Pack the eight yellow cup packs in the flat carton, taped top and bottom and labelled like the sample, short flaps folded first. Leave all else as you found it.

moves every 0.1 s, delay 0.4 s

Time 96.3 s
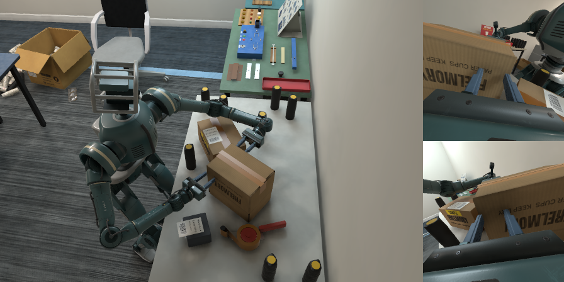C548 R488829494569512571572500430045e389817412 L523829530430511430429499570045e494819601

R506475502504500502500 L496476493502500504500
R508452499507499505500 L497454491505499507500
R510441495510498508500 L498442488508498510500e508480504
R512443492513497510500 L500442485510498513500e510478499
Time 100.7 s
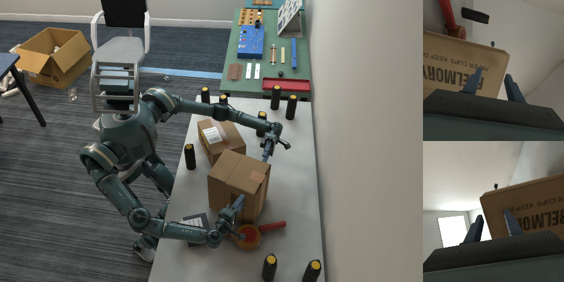C548 R523812451559502580497600499048e419803422 L551815507461500408500400500054e502809583

R456503529500512506500 L502497515500496459500
R451511532500512506500 L503499513501497454500
R448513535501513506500 L504498514503498452500e489490533
R447514537501514506500 L504498516506501451500
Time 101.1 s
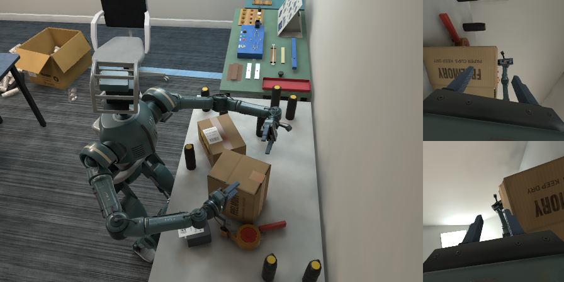C548 R515797456573509568487599500048e403790409 L553809519467511406468405500085e501805596

R451510539501514507500 L503497516508503451500
R470497542501515507500e516465507 L503498516510506452500
R490489544501517507500e545462517 L504499517512508453500
R506503536500517507500 L504498517515510454500
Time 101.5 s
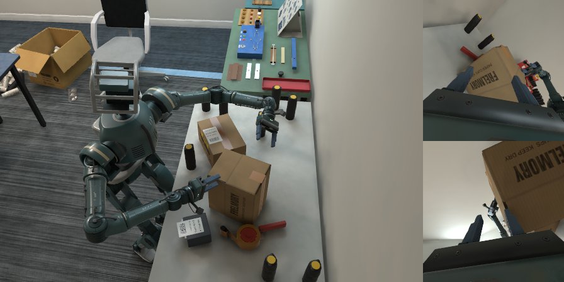C548 R497801467582515555480598503048e385783403 L554809524482528406422438497085e497802609

R512521524500516506500 L504498517517512455500
R510520511501510503500 L503497516519514456500
L503497517521516458500
R501499500500501500500 L503496518524517460500
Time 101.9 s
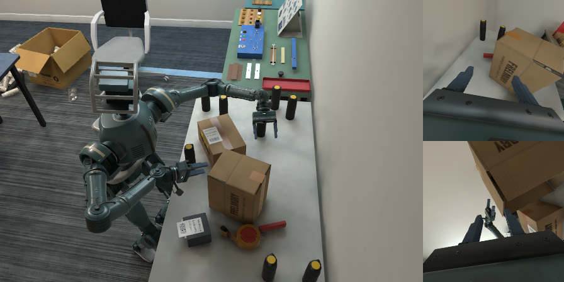C548 R484801486591523533472595511048e390769406 L555808532504549413401511502085e492797619

R500499500 L503497518526518462500
L503497518528519464500
L503497519529521466500
L503496519532522468500
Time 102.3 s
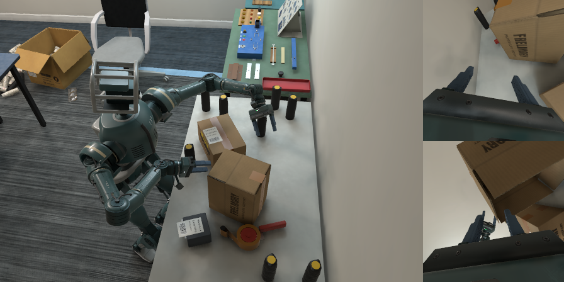C548 R487807490594527522469594515048e406769413 L556807539523564427429562532085e489793625

L502496519534522471500
L502495519535523474500
L502494521536523477500
L502491530532520481500
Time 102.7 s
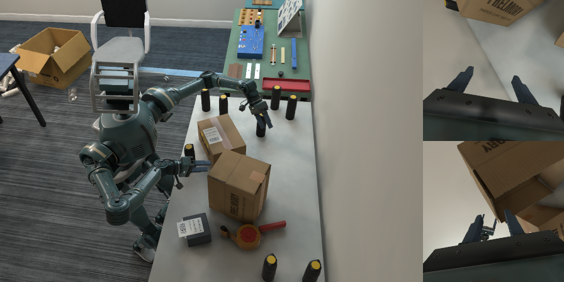C548 R487807490594527522469594515048e406769413 L558805547540574446479565573085e487790628

L502488537526516485500
L501491528515509492500
L500496510506503497500
L500500500
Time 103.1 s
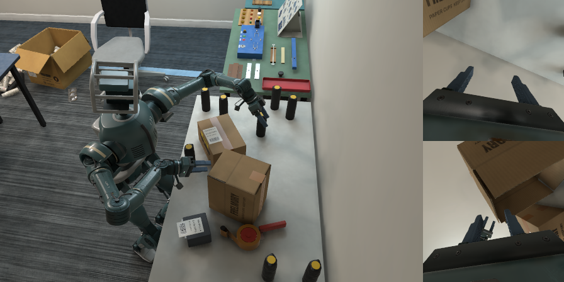C548 R487807490594527522469594515048e406769413 L559803555554578469525520595085e487788628

L500500499500500500500
hold
hold
R511503503
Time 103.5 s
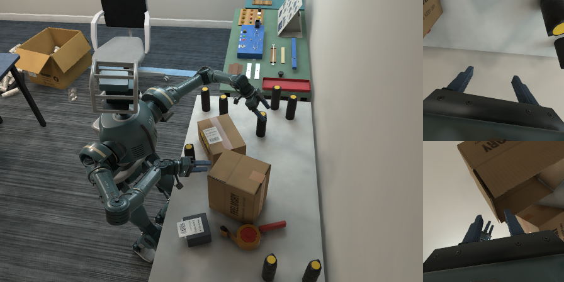C548 R487807490594527522469594515048e406769413 L559800564559577477537499593085e484786631

R522506506
R528508507
R528507507500501500474e521503514
R526504506
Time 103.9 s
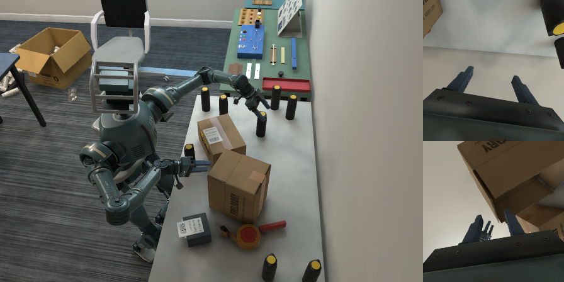C548 R487807490594527522469594515048e406769413 L559800564559577477537499593085e484786631

R524500505
R517490502
R508482500500500500472
R502484499
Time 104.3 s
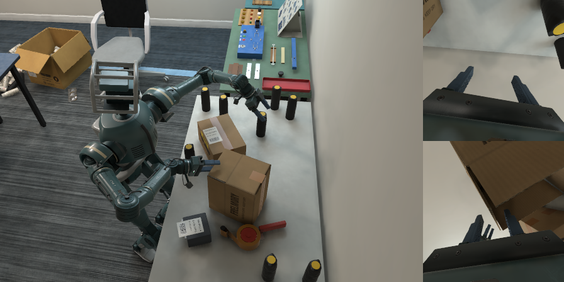C548 R499810493594527521469594515042e414771417 L559800564559577477537499593085e484786631

hold
hold
hold
hold
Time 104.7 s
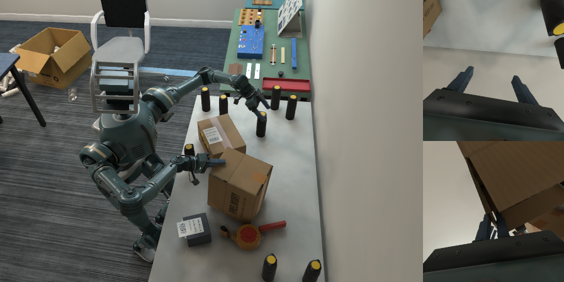C548 R505805494594527521470594515011e417768420 L559800564559577477537499593085e484786631

R502502499
R510483495501502504500
R519461491502503505500e495459512
R527449489503505507500
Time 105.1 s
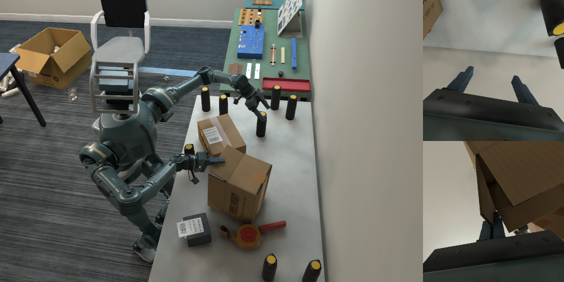C548 R505803494595525521472595515003e417767420 L559800564559577477537499593085e484786631

R530451487505506509500
R528464487507507511500
R524478488510506514500
R519489490511505515500
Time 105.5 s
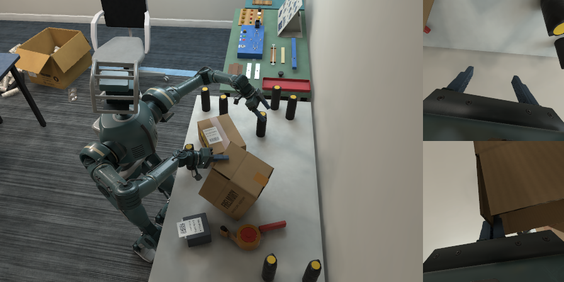C548 R510793492594530519467593518003e416760422 L559800564559578477537499593085e484786631

R515494490512504515500
R513501491512504515500
R513505491512503515500
R512511492512503515500
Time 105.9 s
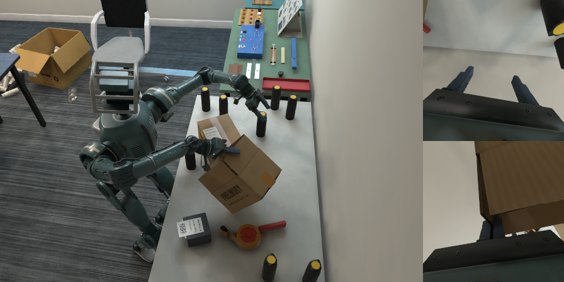C548 R521780487588545515453583531003e414742432 L559800564559577477537499593085e484786631

R511515492512503515500
R510519491512503514500
R510523490513503514500
R510529490513504514500
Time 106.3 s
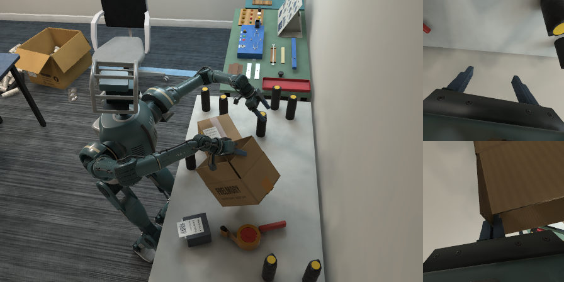C548 R527781483577560519439564546003e418742435 L559800564559577477537499593085e484786631

R510534490513504515500
R509539490513504515500e517529508
R508544489513504514500e517530509
R507549489513504514500
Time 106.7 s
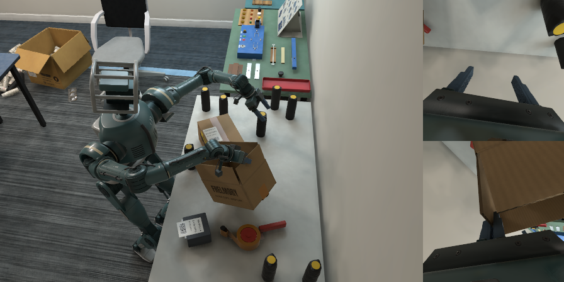C548 R531789479564571528430540558003e425753435 L559800564559577477537499593085e484786631

R506552490512503513500
R504549493509503510500
R502541496505502506527
R501523498
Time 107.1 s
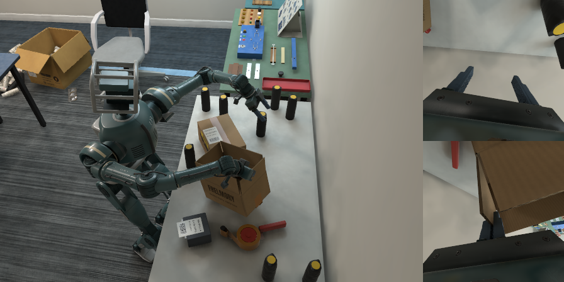C548 R535806475550577539427514567003e432765438 L559800564559577477537499593085e484786631

R500509499
hold
hold
hold
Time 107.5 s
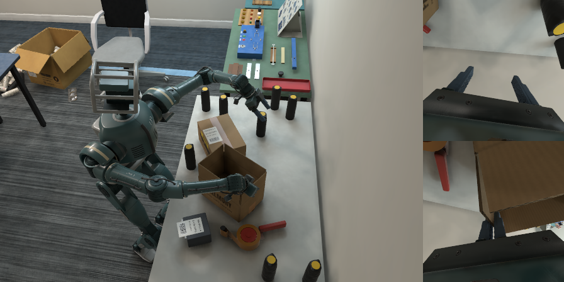C548 R536825473542578546429496570010e438780443 L559800564559577477537499593085e484786631

R499497499500500500520
R496483495
R493467492e494479491
R492458491e491474491
R492458492
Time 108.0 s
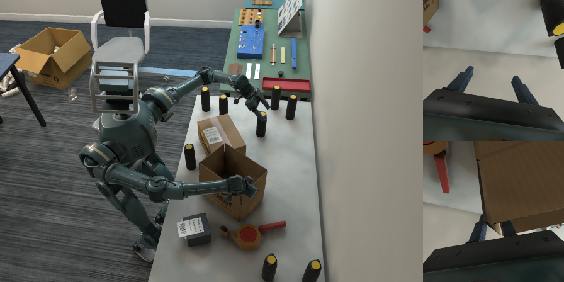C548 R536826472542578546429497570030e438781444 L559800564559577477537499593085e484786631

R494457494
R496459495
R498474498
R499491500
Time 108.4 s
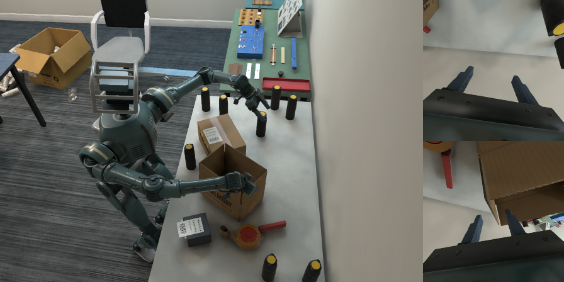C548 R534815470542578546429497570050e436774441 L559800564559577477537499593085e484786631

hold
hold
B499500501
B495499509
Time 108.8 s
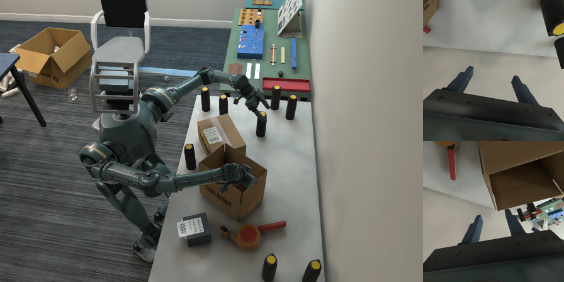C548 R532800468542578546429497570050e434767441 L559800564559577477537499593085e484786631

R500500500 B486496524
B475493542
B465491556
B459489566
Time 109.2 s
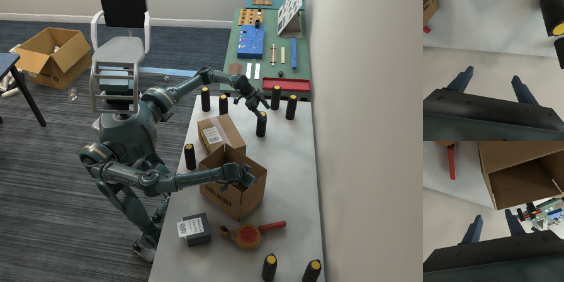C548 R532799468542578546429497570050e434767441 L559800565559578477536499593085e484786631

B456488571
B457488570
B461489565
B467491555
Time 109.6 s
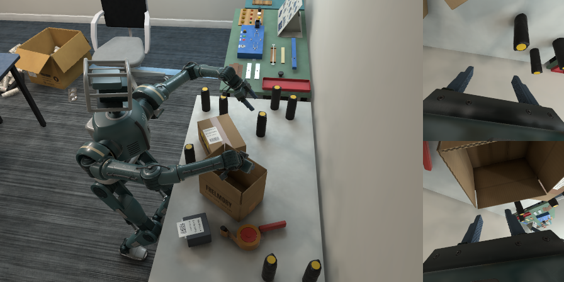C548 R528799490535578551420496560050e435767449 L543800589561578485524499597085e464786643

L501501499 B476493541
B486496523
hold
hold
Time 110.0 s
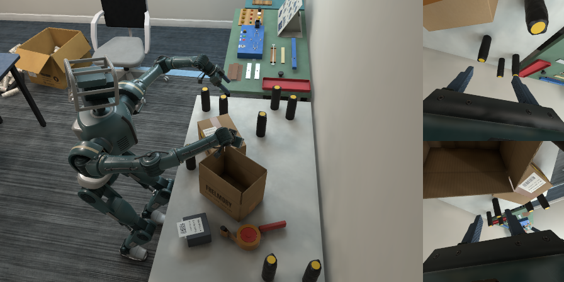C548 R517799523525578557410497544050e433767464 L511800623563577497505500600085e423786661

hold
hold
hold
hold
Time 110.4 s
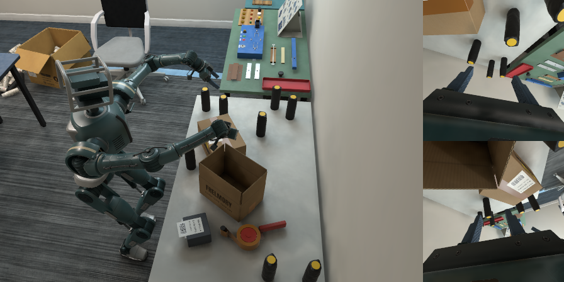C548 R512799532522578558408497538050e432767470 L500800631563577501499500600085e405786665

hold
R500499500 L500499500
R500494500e500494500 L500494500e500494500
R500487500e500487500 L500487500e500487500
R500480500e500480500 L500481500e500481500
R500476500e500477501 L500476500e501478500
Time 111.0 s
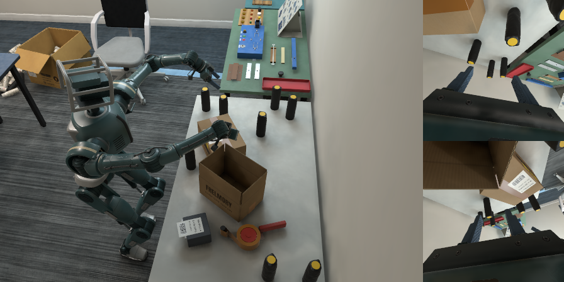C548 R512799531522578558408497538050e432767470 L501800631563577501499499600085e406786665

R500472500e500475502 L500473500e502476499
R500473500e500476501 L500473500e501477499
R500476500e500477500 L500477500e500477500
R500478500e500477500 L500477500e500477500
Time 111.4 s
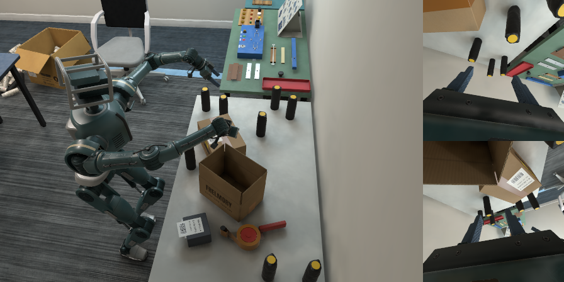C548 R512794532522578559408497538050e432763470 L501795631563577501499499600085e406782665

R500480500e500479500 L500479500e500478500
R500480500e500480500 L500480500e500480500
R500480500e500480500 L500480500e500480500
R500480500e500480500 L500480500e500480500
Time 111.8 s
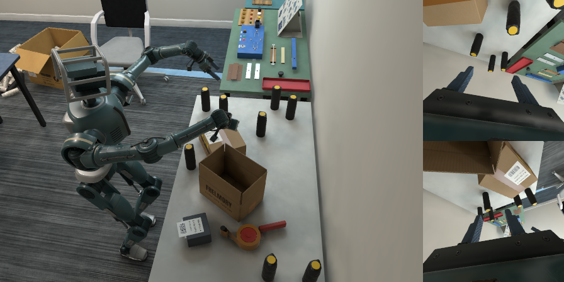C548 R512783531522578558408497538050e432752471 L501784631563577501499499600085e407772665

R500480500e500481500 L500481500e500481500
R500481500e500481500 L500482500e500481500
R500482500e500482500 L500482500e500481500
R500484500e500483499 L500483500e499482500
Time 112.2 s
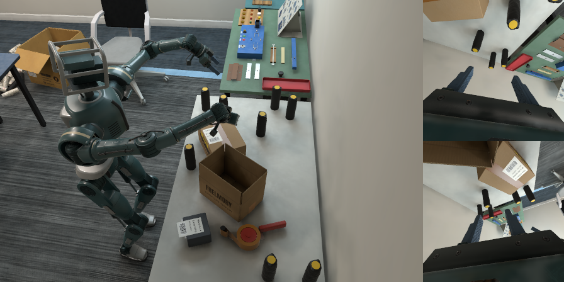C548 R512775531521578558408497538050e432744471 L501775631563577501499499600085e407763665

R500489500e501484497 L500488500e497482501
R500495500
hold
hold
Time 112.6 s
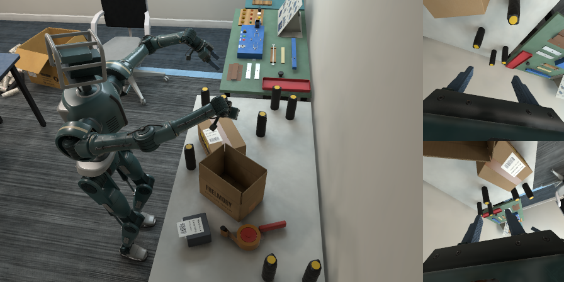C548 R512767531522578558408497538050e432736471 L501767631563578501499499600085e407755665

hold
hold
R485518501499497500530 L492522506498489503495
R470537501498495500500 L485545513496477507500
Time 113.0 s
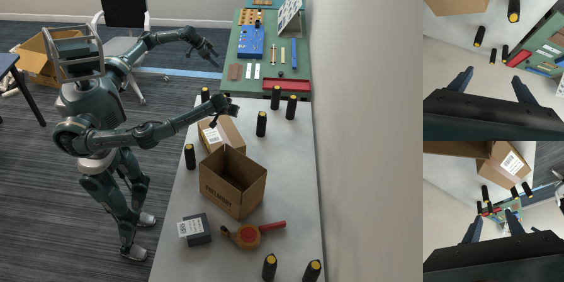C548 R512764531521578558408497538050e432732470 L501765631563577501499499600085e406751665

R461550500497493500500 L481559516495469509500
R459550500497492500500e491512466 L480561517495465509500
R457552502497492500500 L478564519495461508500
R456553502497492500500 L477564519497457507500
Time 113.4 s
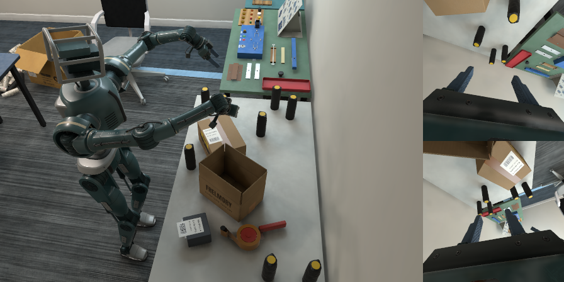C548 R510766532521578558407497537054e432732467 L500767632562578504494500600081e405751665

R456553501497492500500 L477563518499456505500
R457553500497492501500e494516485 L477563517501457502500
R457552501497492501500e495513489 L477562518503459501500
R457552502497492500500e496515491 L477561517505461500500
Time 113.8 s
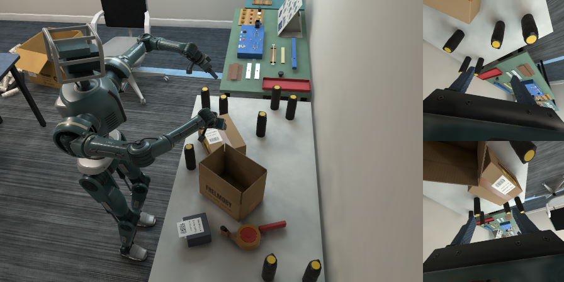C548 R494787532515581557404499528080e428738452 L491793639545586525447503585080e404754666

R457552501497492500500e498516494 L483543512504472499500
R458552500497492500500e498518497 L492520505502487499500e506506495
R469537500498494500500e499513499 L498503501
R485516500
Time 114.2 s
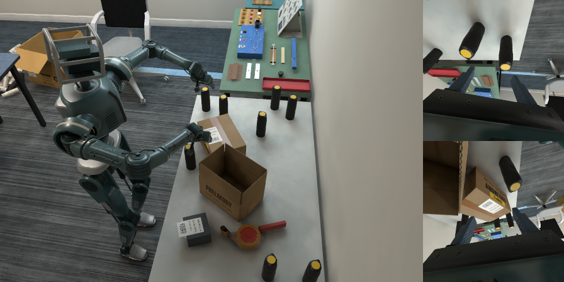C548 R476809532509583555401500517080e425745445 L482819647519587546408499539080e409762662

R498503500
hold
hold
hold
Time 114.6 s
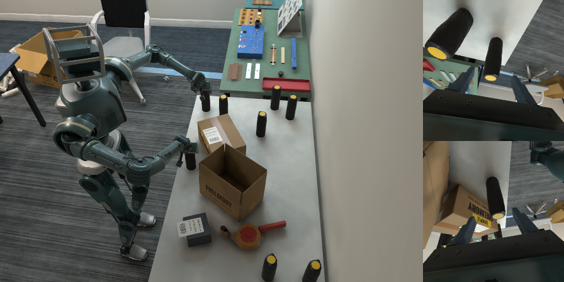C548 R459829532504585552400500506080e425752443 L477830650507585553401499514080e412766660

hold
L501499499
hold
hold
hold
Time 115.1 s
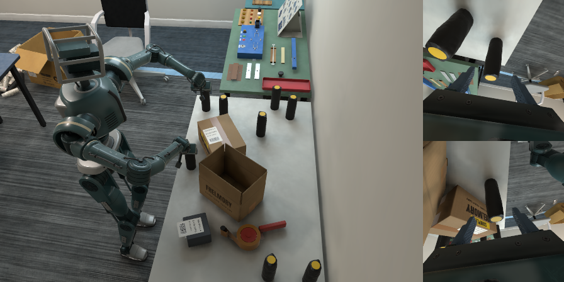C548 R459830532503585552400500506080e425752443 L477830650507585553401499515080e412766660

R500518507507500500497 L501518507507500499497
R501536513515500499500 L503536513515500498500
R501547516519500499500 L503546516518500498497
R502543516518500499497 L503543516517500497500
R501536517513501499500e487549511 L502536519513500498497
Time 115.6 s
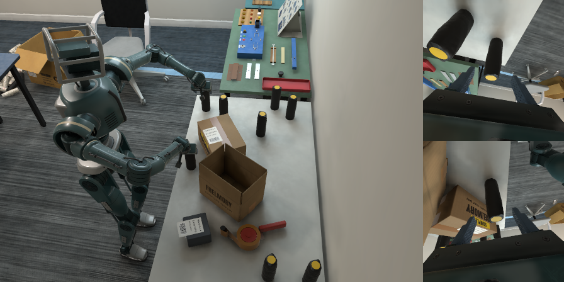C548 R459830532503585552400500506080e425752443 L477830649507585553401499515080e412766660

R501527519508501499497 L502528520508500499500
R502521522504500499500 L503521521504500499500
R501519520502500499500 L503518519502501499500
R501511513 L502511513
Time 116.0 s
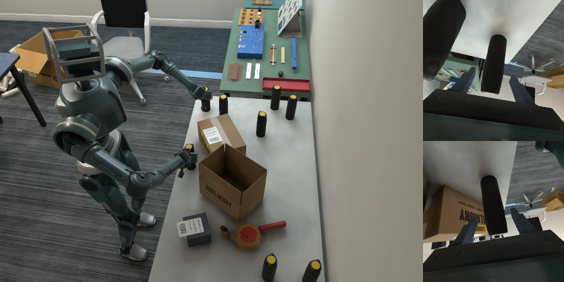C548 R459846538503571570400499505074e419775443 L479846655509571570401499514075e416775654

L501504505501500500500
R500500500 L500500500
R499500500500500500497 L500500499500500500497
R500500500
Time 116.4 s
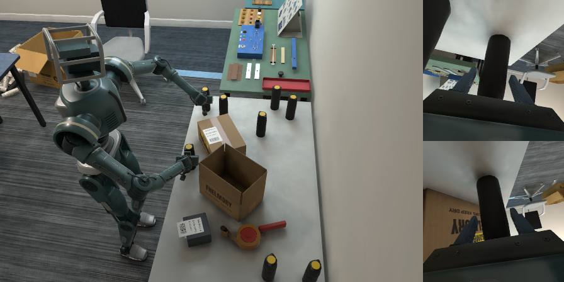C548 R459856547504565576400500505071e417787451 L480856664510565576401499514072e417780651

L499500500500500500497
R500500500500500500497
L500500500500500500497
R500500500500500500497
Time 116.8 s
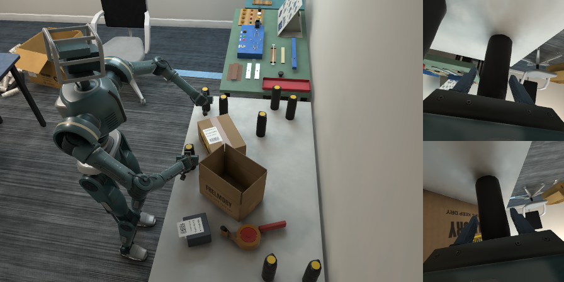C548 R459857548504565576400500505070e417788452 L480857665510564576401499514069e417781650

L500500500500500500497
R500500500500500500497
L500500500500500500497
R500500500500500500497
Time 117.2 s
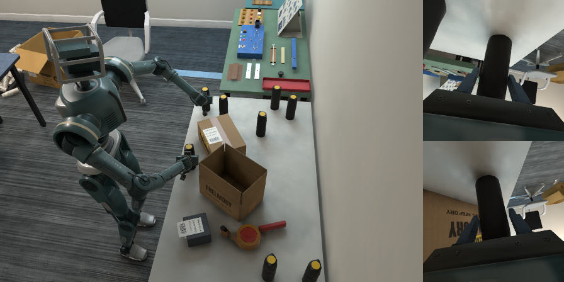C548 R459857548504565576400500505065e417788452 L480857665510564576401499514063e417781651

L500500500500500500497
R500500500500500500497
L500500500500500500497
R500500500500500500497
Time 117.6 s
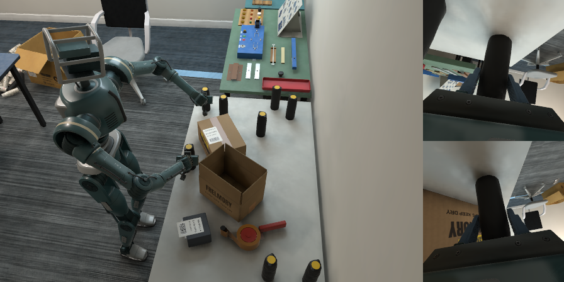C548 R459857548504565576400500505059e417788452 L480857665510564576401499514057e417781651

L500500500500500500497
hold
R500500500500500500497
hold
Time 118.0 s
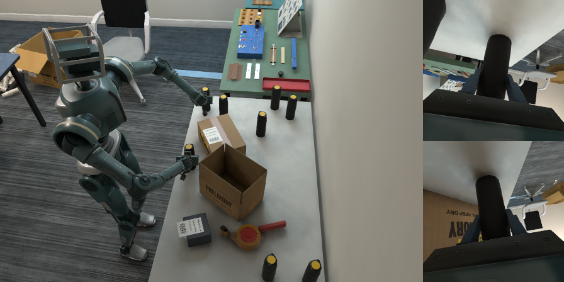C548 R459857548504565576400500505053e417788452 L480857665510564576401499514052e417781651

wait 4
L500501500
hold
hold
R500485500 L500485500
R500469500 L500469500
R501455500e511467487 L501455501
R500451498e511462486 L500450499
R501448494500503501500e508458483 L502448495499503501500
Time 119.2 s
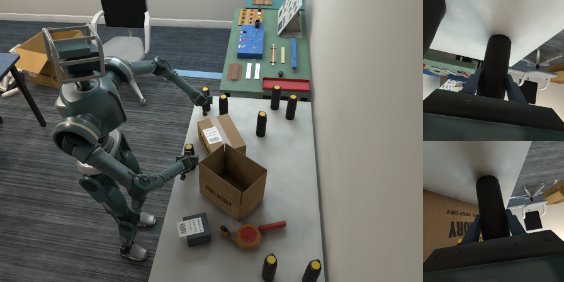C548 R459857548504565576400500505051e417788452 L480857665510564576401499514051e417781651

R502450485498506502500e503455479 L503450487497508502500
R504456469496512503500e497449474 L507453472495516505500
R507464454494518505500e489444469 L511459458493524507500
R508472444493522506500e483444471 L513464449491531508500e499491502
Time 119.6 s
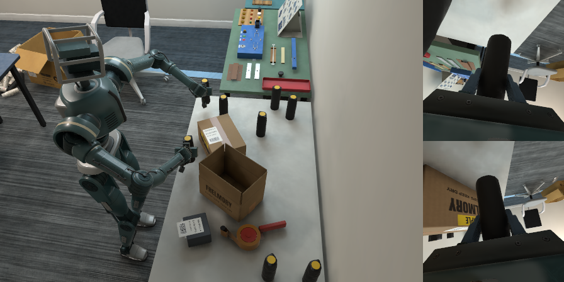C548 R460839547505565576400500506051e421776447 L480838665511564576401499515051e415773656

R509475441493524506500e479447474 L514468444491535508500e498488504
R508477440493526505500 L514470443492539507500
R508476440494527504500e469468474 L514468442492541504500
R508477439494528504500e464484470 L514468441494543502500
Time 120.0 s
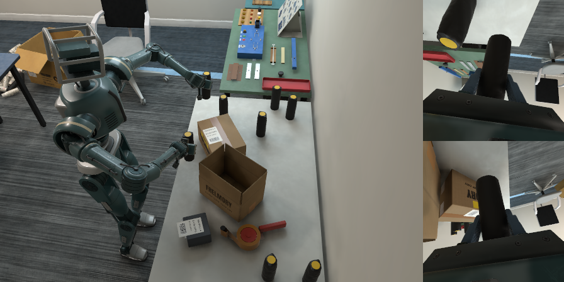C548 R462821533516571569404497526051e420755436 L483820652525572565409494541051e412765660

R509478438495530503500e464490473 L514467441496543499500
R510477438496530501500e464491477 L513467441497540496500
R510476438497530500500e465493480 L512467441498538494500
R509476438498530499500e466498482 L512466441499536493500
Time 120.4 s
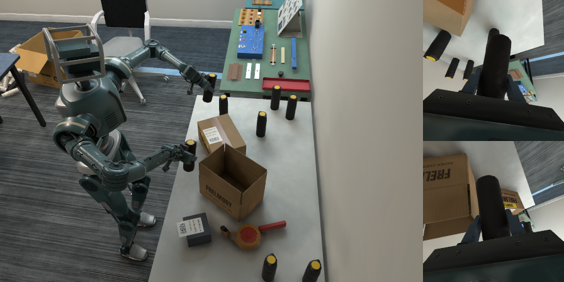C548 R465811508535578552420495560051e410736425 L489807628547581535446495584051e411760662

R508476438498528497500e466499484 L511468445500533493500
R508476437499527496500e467501486 L507480465500521495500
R508474438500526496500 L503492487
R507474438500526495500
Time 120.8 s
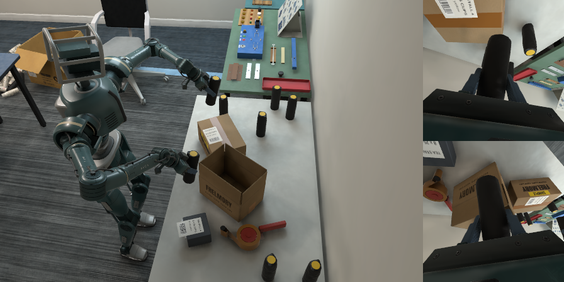C548 R469801482552580529453498588051e394732415 L495793603562579500500500600051e413757661

R506476443500524495500 L500501501499500500500
R504485463500515497500
R502494486499506499500 L500500501500500500500
R500500499499501500500
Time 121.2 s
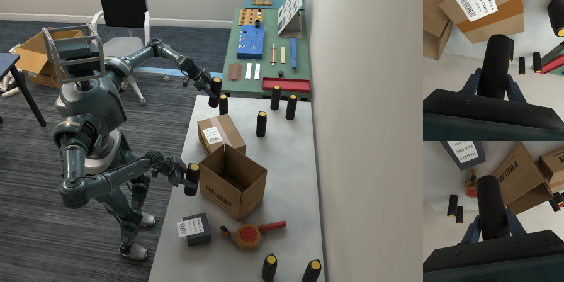C548 R472791456563577507489500599051e381732409 L497786591564575484525499597051e417757659

hold
B501500500
B509498498
B523496494
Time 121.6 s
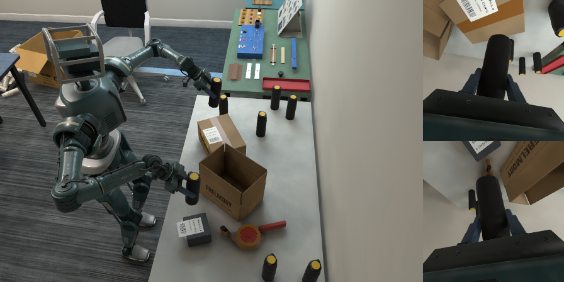C548 R474785443566575494508501600051e374734406 L497786591564575484525500597051e417757659

B539493490
B550490487
B556489486
B556489486
